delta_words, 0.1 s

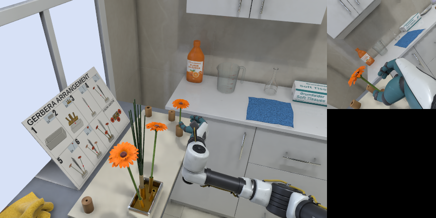R 93 638 839, -51 19 84, 86 0 52, 38, tips 15 20 124, 23 73 125, 7 73 125, -10 40 66, -21 39 59. Base. Camera 759, 0 57 82, 100 0 0

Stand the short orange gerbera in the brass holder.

R left 2 down 1 away 2 tipaway 0 close 2t500503500i500498500m500498500r500500500l500500499 B500500500
